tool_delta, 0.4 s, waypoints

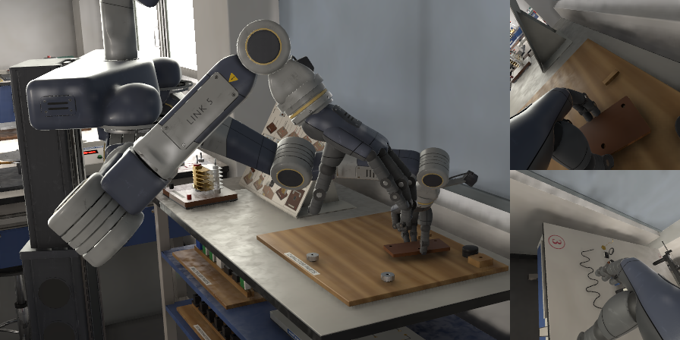R 121 293 960, 0 100 0, 97 0 -24, 96, tips 15 -12 123, 21 106 124, 4 106 125, -13 107 122, -28 104 102. L 344 613 1706, -1 100 1, 21 1 -98, 58, tips 15 -8 125, 24 -81 126, 6 -81 125, -9 -40 59, -21 -40 53. Base. Camera 651, -1 24 97, 100 5 0

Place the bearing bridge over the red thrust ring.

R499499500500500500500t500500500 L499499418500500500485t501491500i500503500m500504499r499499499l500499498
